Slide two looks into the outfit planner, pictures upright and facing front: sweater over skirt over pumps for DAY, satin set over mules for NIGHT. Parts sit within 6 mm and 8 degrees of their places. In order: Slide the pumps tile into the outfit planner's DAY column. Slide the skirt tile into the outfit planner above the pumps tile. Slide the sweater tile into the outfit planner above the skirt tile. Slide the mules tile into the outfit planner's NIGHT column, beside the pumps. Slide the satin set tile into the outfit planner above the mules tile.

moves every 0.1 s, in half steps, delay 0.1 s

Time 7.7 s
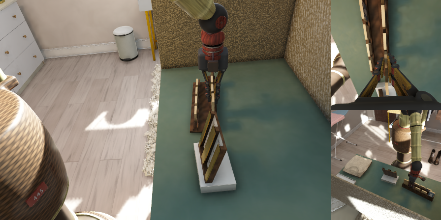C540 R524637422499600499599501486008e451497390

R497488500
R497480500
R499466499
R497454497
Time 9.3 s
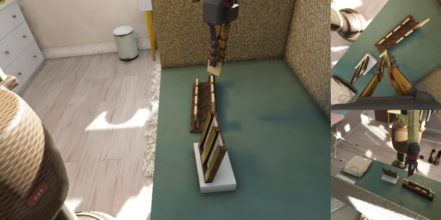C540 R525594412492600500563505578007e443473379

R498470451509410508500
R498476448511410508500
R498482445511408508500
R497484443513408507500
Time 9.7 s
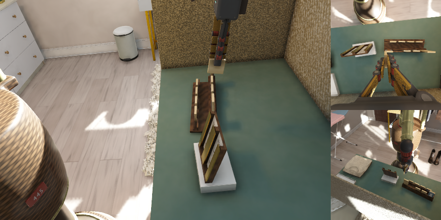C540 R525588401486599500500500600007e444471374

R497488443516410507500
R497494443516410507500
R494500443516410507500
R494506443516410507500
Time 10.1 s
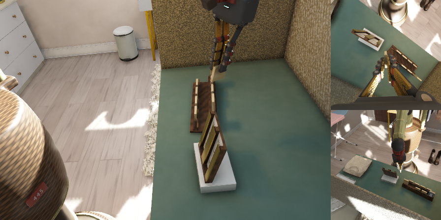C540 R525586389481598500438488578007e445471368

R493512445518416507500
R493520448518422507500
R491530449514436506500
R488538455511450503500
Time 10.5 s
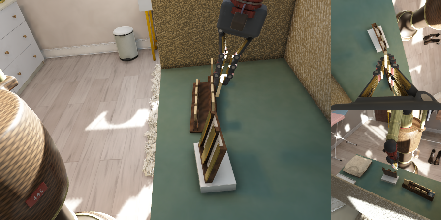C540 R524590378476597500406476525007e448473363

R487538468507470501500
R486532480503486500500
R490522490500494500500
R493512496
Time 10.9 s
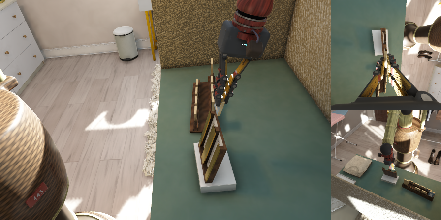C540 R522598371474597499403474499007e449476360

hold
hold
R496496499
hold
R497498500
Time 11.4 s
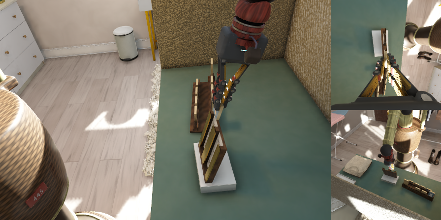C540 R521600370474596499404474498007e450477360

R496508501504500499500
R493518501506502500500
R490526499
R491526497501500499500
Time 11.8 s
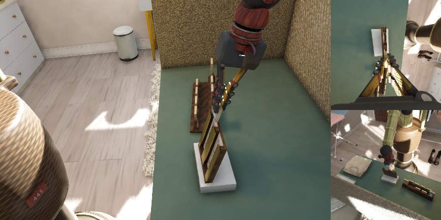C540 R521603371474596501404474499007e450477359

R490522499
R493516499
R493516499
R493516499500500500523
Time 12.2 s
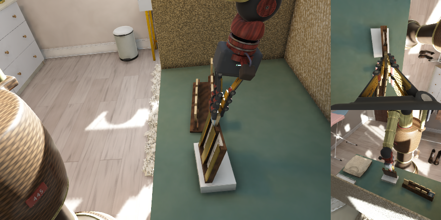C540 R519609370474597502403474498007e451479359

R494510500
R496502499
hold
hold
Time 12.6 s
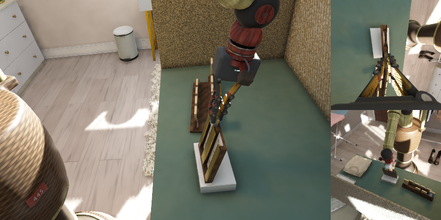C540 R519611370474597501403474498008e452481359

hold
hold
hold
hold
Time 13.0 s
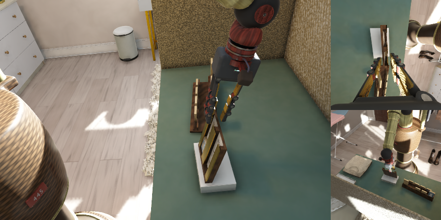C540 R519611370474597501403474498030e452481359

R500486500
R503474503
R504466524
R502470549
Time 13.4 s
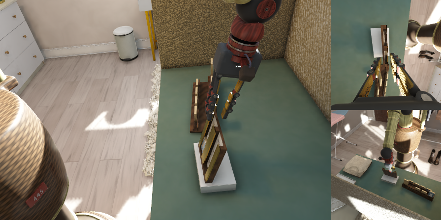C540 R520608371474597502403474498030e451480359

R498480579499502496500
R493494598499504493500
R489502605500504492500
R489508602500506492500
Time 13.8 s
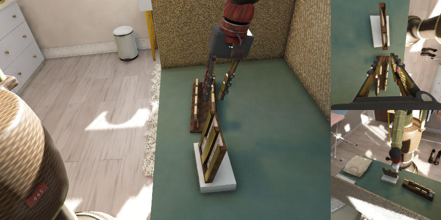C540 R520606389477597501403477500030e450478367

R489512602499506490500
R489518602500506489500
R489520602500506489500
R489520599501506490500
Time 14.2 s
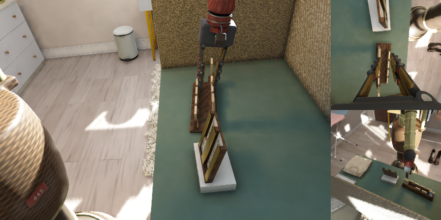C540 R518610411484599500401484505030e447480379

R489524599501506490500
R488528598500506489500
R488532598500506489500
R488534598500506489500
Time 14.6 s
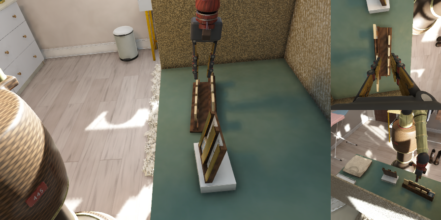C540 R517616433492600500401492509030e445485391

R488540592501506490500
R489544588501504490500
R491546575501504493500
R490546561
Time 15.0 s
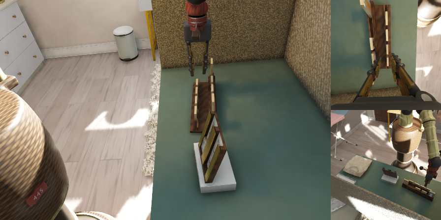C540 R515626453498600499401498513030e443494403

R493542538
R496536521501500499500
R497522509
R496510501
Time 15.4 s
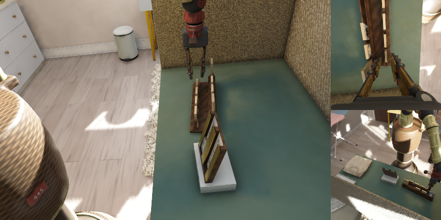C540 R514635461499600499401499514030e444504409

hold
hold
R499496499
hold
R499498499
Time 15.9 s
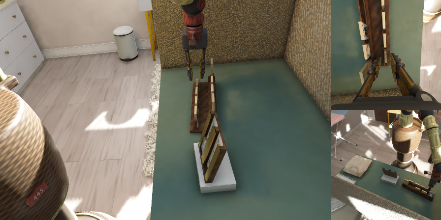C540 R514636461499600500401499514030e444505410

R499506499
R497516497501500499500
R497526497
R497528497
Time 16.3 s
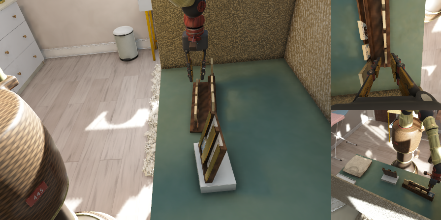C540 R514638461500600500401500514030e444507410

R496528499
R496520499500500500470
R497510500
R499502499
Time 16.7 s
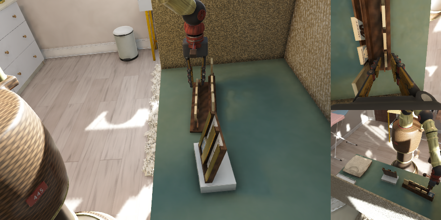C540 R514645461499600500401500514030e445511411

R499498499
hold
hold
hold
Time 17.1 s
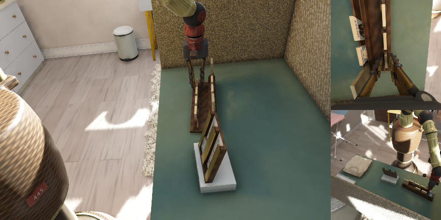C540 R514646461500600500401500514017e446512411

hold
hold
R496488499
R496480499
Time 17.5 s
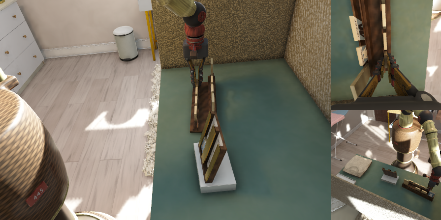C540 R514646461500600500401500514008e446512411

R497466497
R497456497
R499438490500502500500
R500428477500508500500
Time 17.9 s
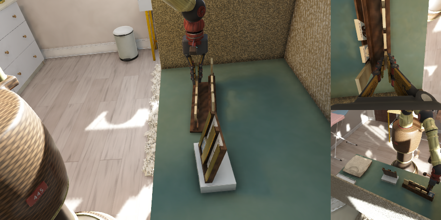C540 R514640461500600500401500514007e445508410

R504422456500524503500
R507424436499542504500
R508434429499560507500
R508444429497574509500
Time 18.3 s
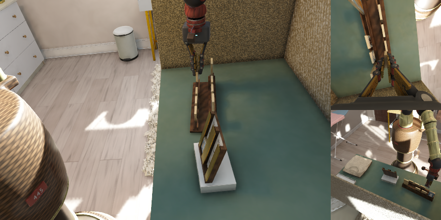C540 R515625452499600501405499530007e443495404

R507454431494580509500
R507456433496580507500
R505458435494580506500
R505460432493580507500
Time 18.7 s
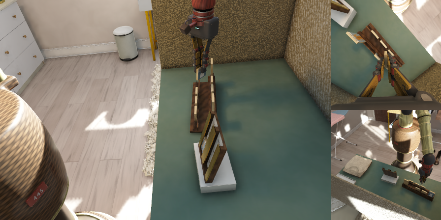C540 R517615438494600501436496577007e444486395

R505462429492580509500
R505464429492580509500
R507464431490580507500
R505466429489580509500
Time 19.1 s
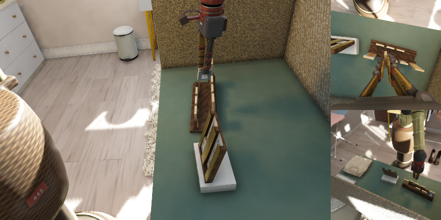C540 R519608423488599501491498600007e445481386

R505470429487580507500
R505470429487580507500
R504472428484580507500
R505474426484578507500
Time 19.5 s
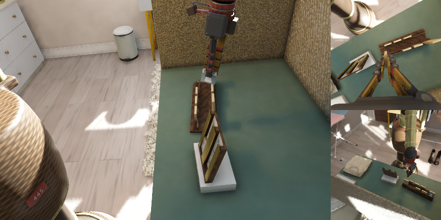C540 R521601408483599501549508587007e446477378

R504476428484578507500
R504476425482578507500
R502480418482574507500
R502484415483566506500
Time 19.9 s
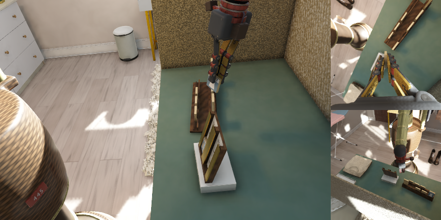C540 R522597392478598500588520544007e448476370

R500494418487550504500
R498504425492534503500
R494516443493518501500
R490522465497508500500
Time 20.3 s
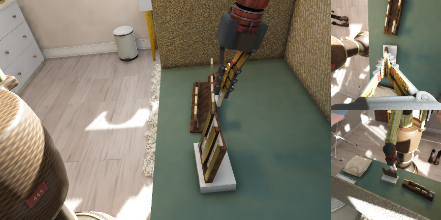C540 R523596375474597501596526505007e449475361

R490518484
R493510496
hold
hold
